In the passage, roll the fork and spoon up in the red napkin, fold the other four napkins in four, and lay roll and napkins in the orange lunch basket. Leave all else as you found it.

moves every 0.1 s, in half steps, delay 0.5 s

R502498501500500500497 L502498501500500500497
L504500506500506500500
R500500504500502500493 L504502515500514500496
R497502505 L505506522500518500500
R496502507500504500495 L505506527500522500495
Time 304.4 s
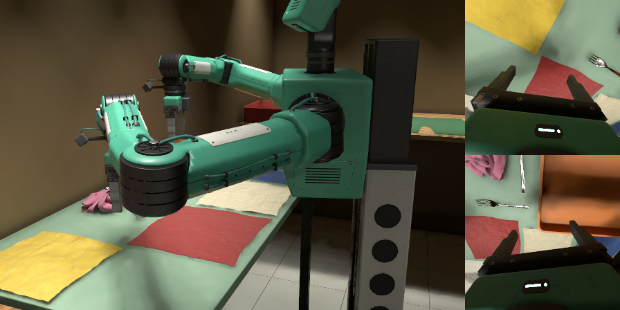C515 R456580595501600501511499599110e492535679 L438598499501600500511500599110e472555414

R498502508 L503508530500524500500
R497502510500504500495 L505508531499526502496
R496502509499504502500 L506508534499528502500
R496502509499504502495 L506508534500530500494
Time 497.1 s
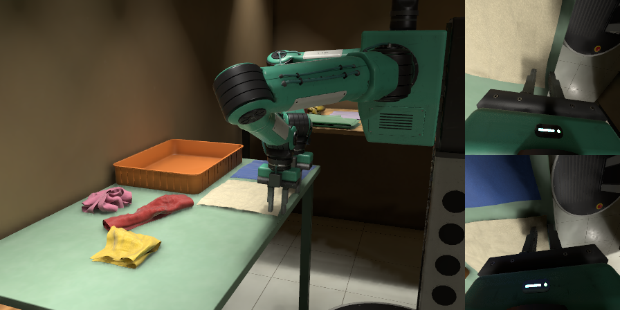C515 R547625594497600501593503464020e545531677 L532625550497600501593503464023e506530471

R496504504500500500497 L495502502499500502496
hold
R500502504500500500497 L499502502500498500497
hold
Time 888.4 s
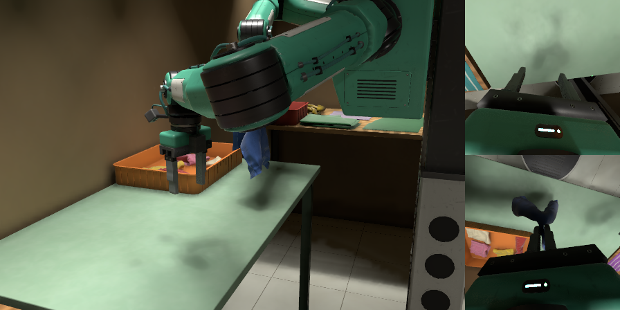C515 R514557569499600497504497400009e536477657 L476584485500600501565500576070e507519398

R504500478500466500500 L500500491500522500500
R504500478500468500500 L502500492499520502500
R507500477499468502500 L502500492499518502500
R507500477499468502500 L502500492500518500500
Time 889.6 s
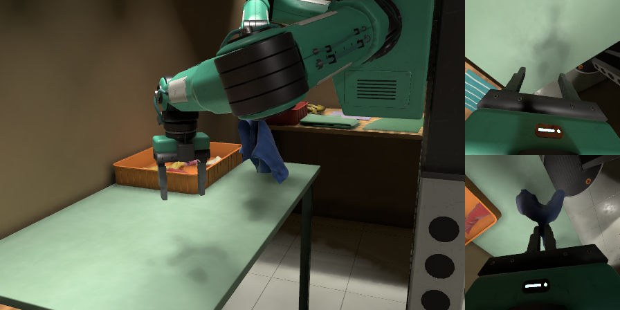C515 R515558552500600500574500433009e525478642 L475586476500600500594500533070e511514393

R507502481500468500500 L505500494500514500500
R507502481500468500500 L503500495500514500500
R504502482500468500500 L504500496500514500500
R504502482499470502500e492500480 L504500496500514500500
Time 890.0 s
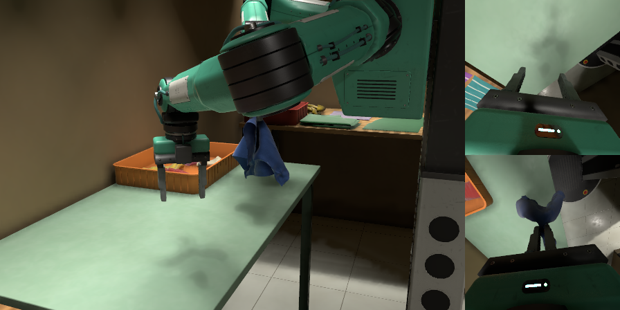C515 R516558547500600500588500452009e522480637 L475586474500600500598500521070e513513392

R506502483499470502500 L504500496500514500500
R508502484500468500500 L504500496500514500500
R508504484500468500500 L506500496499514502500
R507502486500468500500 L505500498499514502500
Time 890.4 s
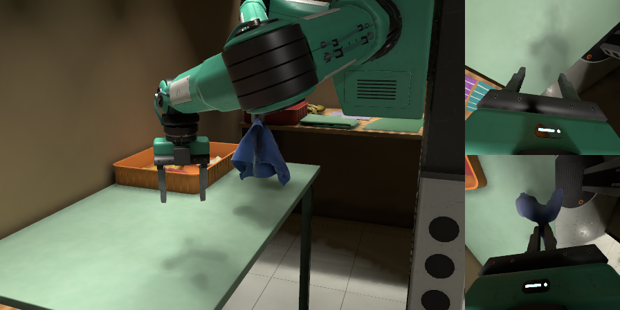C515 R517559543500600500597500475009e520481633 L475587473500600500599500511070e514512391

R507502486500468500500 L505500498500514500500
R508502484500468500500 L505500498500514500500
R505502485500468500500 L505500498500514500500
R505502485499468502500 L506500501500516500496
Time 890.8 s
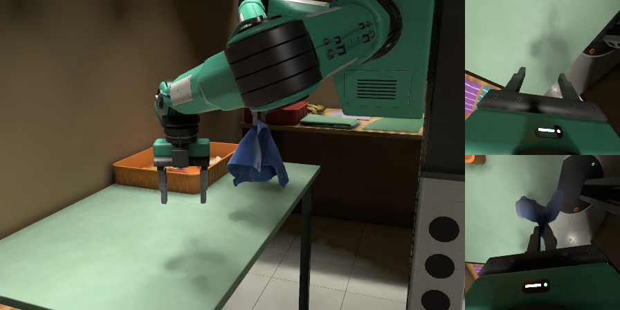C515 R517560539500600500600500498009e518482629 L476587472500600500600500500070e515511391

R507502486499466502500 L506500501500516500500
R509502487500462500500 L506500501500516500496
R509502487500462500500 L504500500500518500500
R507504486500464500500 L504502500500518500496
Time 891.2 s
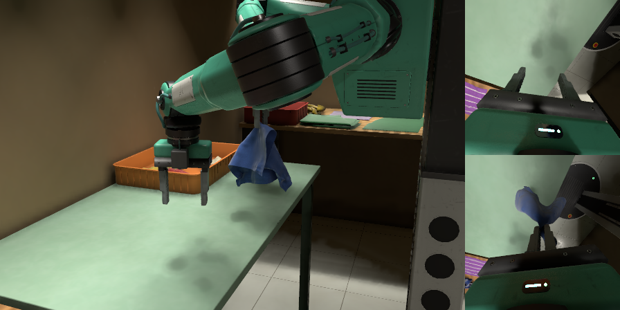C515 R518561536500600500597500523009e516483625 L476588471500600500599500490070e515511390

R506504487500466500500 L504502500499516502500
R507502490500468500500 L504500500499514502496
R506500492499474502500 L504498500500512500500
R505500494499480502500 L504498500500508500496
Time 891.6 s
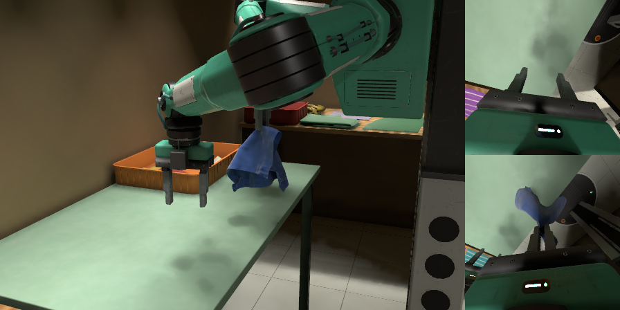C515 R519561532500600500588500548009e515484622 L477588471500600501597500477062e516510390

hold
L504498502500502500496
R502498501500500500500
L501498503500500500496
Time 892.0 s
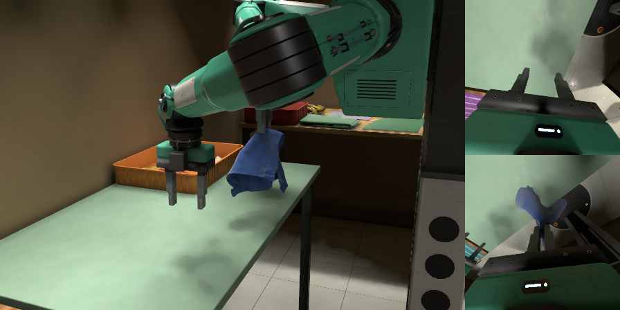C515 R520562529500600500573500568009e514486619 L477589471500600500594500466054e516510390

hold
L502498501500500500496
hold
R504500500 L504498500499500502495
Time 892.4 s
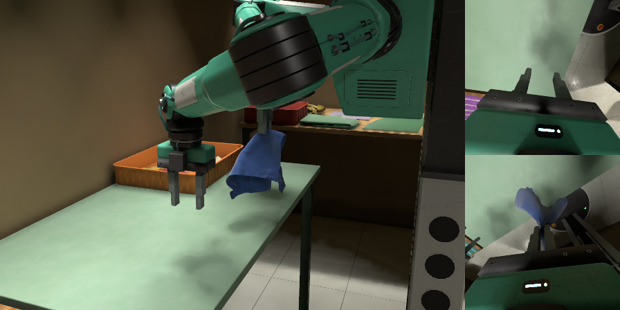C515 R520563529500600500569500573009e514486618 L478589471500600500593500463046e516510390

hold
hold
R504498502
hold
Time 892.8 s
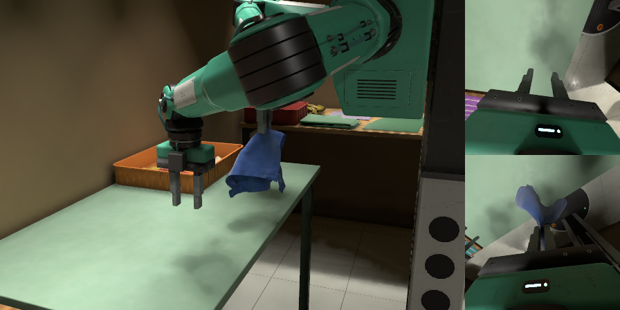C515 R520562529500600500569500573009e514486618 L477589471500600500593500463038e516510390

hold
hold
hold
hold
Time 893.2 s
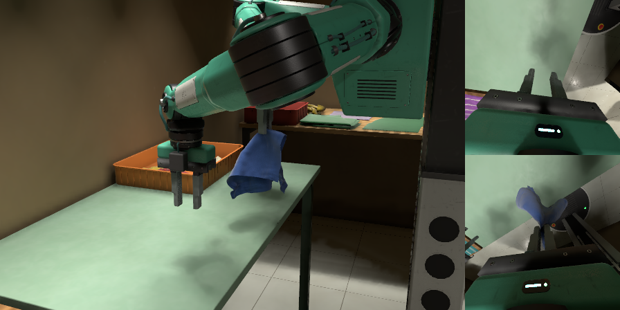C515 R520563528500600500569500573009e514486618 L478589471499600500593501463033e516510390

hold
hold
R504502502500498500500
R504520500500486500500
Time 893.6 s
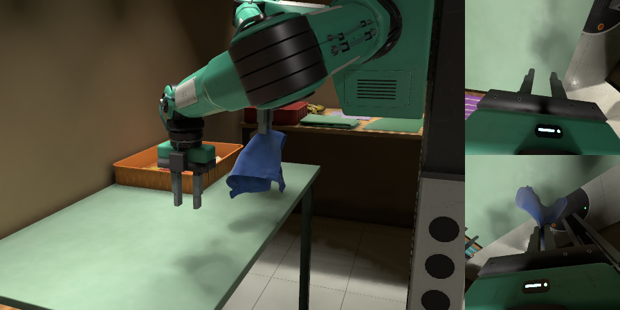C515 R520563529500600500569500573009e514486618 L478589471500600500593501463033e516510390

R506540496500476500500
R504550497500472500497
R493548501499474497500
R473544509498480495500
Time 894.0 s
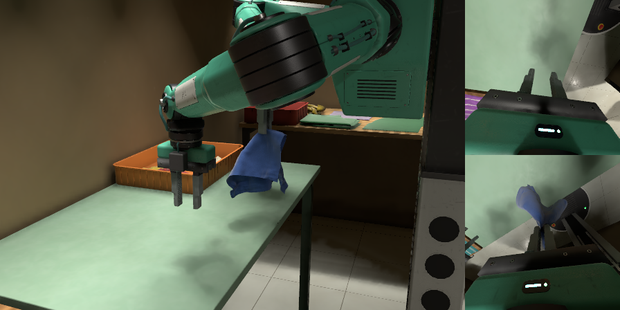C515 R520563529500600500569500573009e514486618 L477589471500600500593501463033e516510390

R454538515496486494500
R446536518495490491500 L501498503
R446536518495492491505
R451538518495494491500
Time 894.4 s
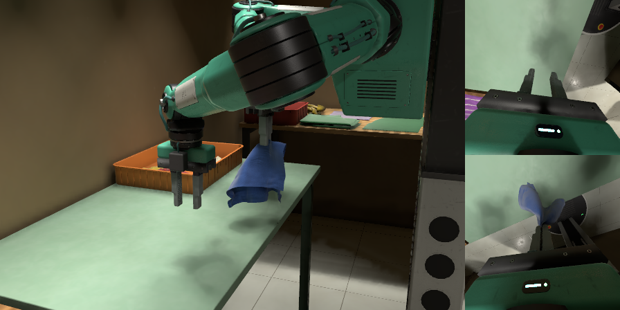C515 R520571528500600500555500583002e513491617 L477589471500600500593501463033e516510390

R454538517495496491500
R454538517495496491500e504530506
R455538518497498492500
R454536520496498494500
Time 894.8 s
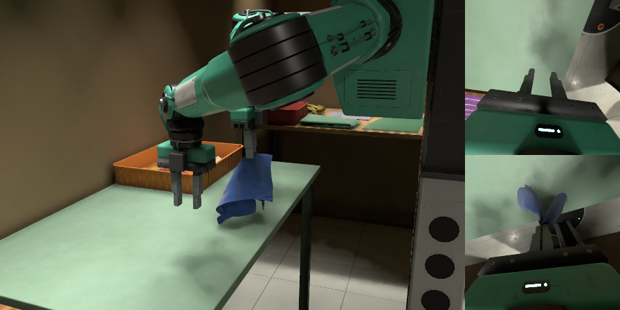C515 R510580531507600498546499589002e513498620 L477589471499600500593501463033e516510390

R454538520495498491500
R454538520495500491500
R455538518495500491500
R455538518495500491500
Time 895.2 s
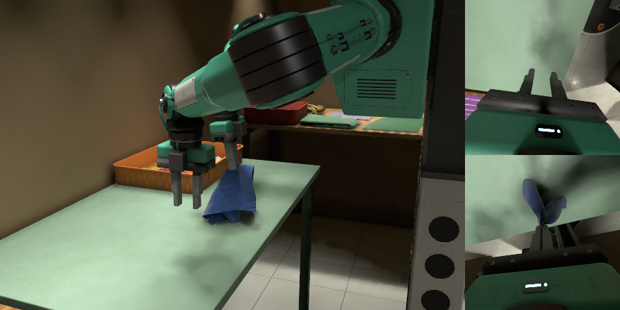C515 R500589535515599495543498590002e514505623 L477589471499600500593501463033e516510390

R455538518496500489500
R457538519496500489500
R457538519495500491500
R453538519495500491500
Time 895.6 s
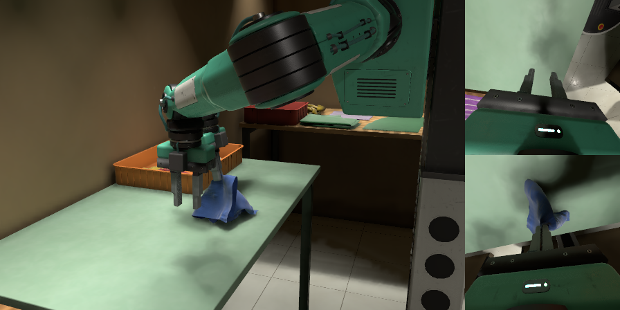C515 R489598539522597492543498590002e515513623 L477589471500600500593501463033e516510390

R453538519496500489500
R454536520495500491500
R460532518496500494500
R477518511
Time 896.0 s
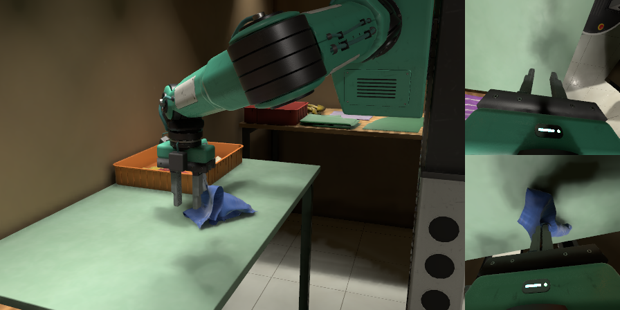C515 R479606543530595489542498591002e516521619 L477589471499600500593501463033e516510390

R496504504501500498500
hold
hold
R504498504494504508500 L498502521500506500500
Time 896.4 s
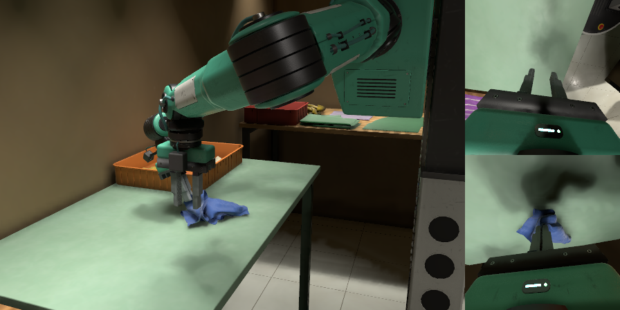C515 R469615547537592485542498591002e516529610 L477589471499600500593501463033e516510390

R508500506488508516500 L493508541500512500500
R510500512483510521500 L490512557498518499500
R513498511480510523500 L490514562498520499500
R513496511477508524500 L488514565500522500500
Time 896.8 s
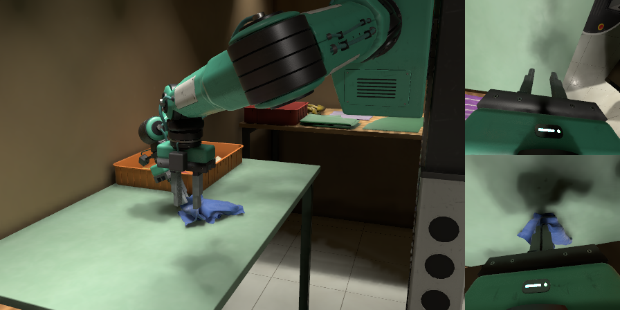C515 R467616548539591485542497591002e516531606 L477589471499600500593501463033e516510390

R513496509477508524500 L488516565500522500500
R515496510479508525500 L488516565500522500500e452542552
R517498511479508525500 L488518565500522500500e453538555
R518500513480506523500e537514561 L490520566500522500500
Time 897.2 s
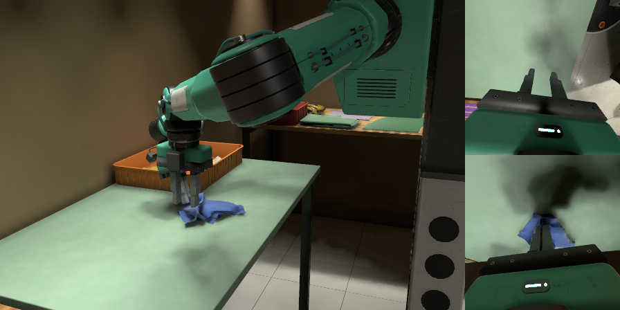C515 R468617549526593475547510588002e518531617 L475591480500600500589500454033e510516395

R518500513480504523500e540514555 L491524567500522500500
R522502513479504525500 L491526567499524502500
R524504514479504525500 L491528567499524502500
R523506516481502524500 L492528565502522501500
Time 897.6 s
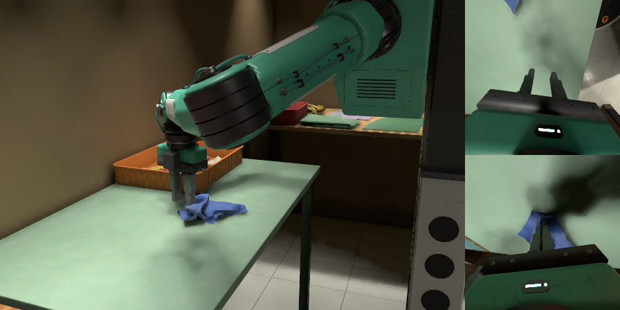C515 R471616551507591459547533582002e525532635 L472595494501600500580499440033e500526405

R522506515482502522500 L492526561502520501497
R522506511484502519500 L494522548500518500500
R516504508488500514500 L497516538500514500500
R509502504494500508500 L498508521
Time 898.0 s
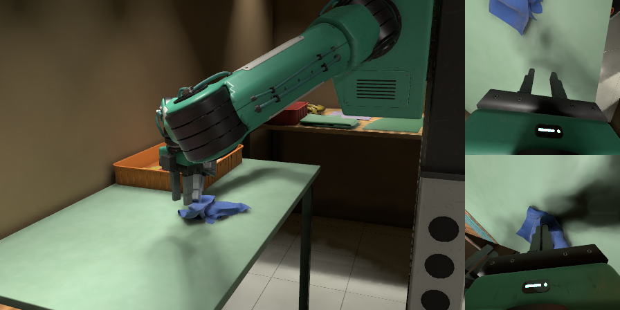C515 R475617553489583446542553573002e534536648 L470601508501600499568499427033e492534417

L501502507
hold
hold
hold
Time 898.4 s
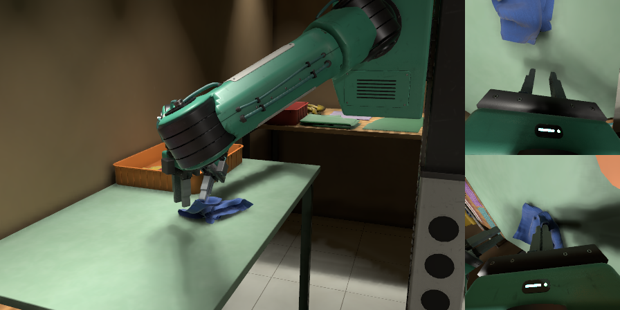C515 R479618556476573436534568565002e545541657 L468607520501600500557499418030e487541429

hold
hold
L507494499508502506500
L512490499515504510505
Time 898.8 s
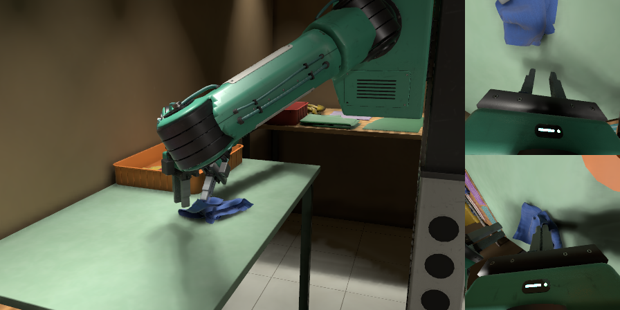C515 R479619556474572435533569564002e547543658 L468608522501600500556499417030e486542432

L514488498521506512500
L516486499524506514500
L518484500525508517500
L518484500527508518506
L517486502527508518500
L515488501527510518500
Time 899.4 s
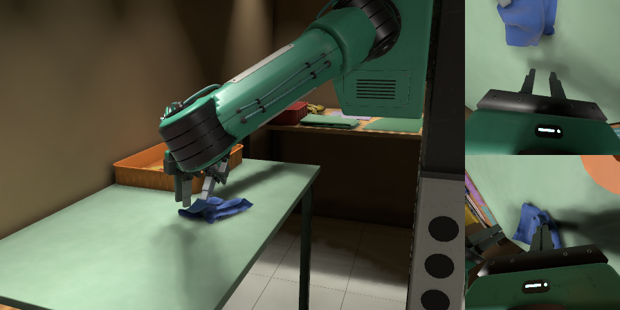C515 R479619556475572435533569564002e547543658 L469607521497600505555506417035e488541428

L514490503527510518500
L513494504528508516500
L514500507528506516500
L513504509530504517500
